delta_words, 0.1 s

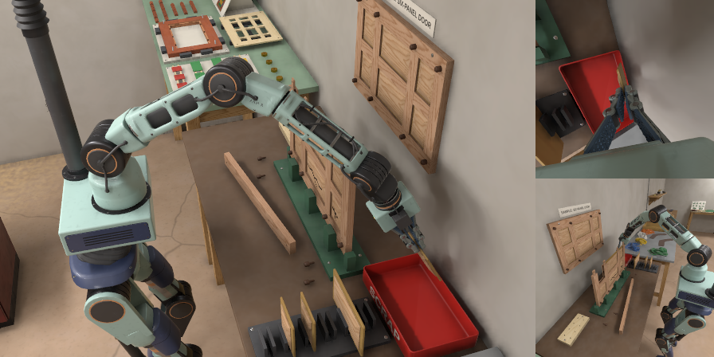R 311 988 986, 46 88 12, 85 -47 24, 4. Base. Camera 1953, -3 62 79, 100 5 0

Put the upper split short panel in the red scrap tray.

R right 1 down 16 near 2 tipaway 0 close 4 B500500500
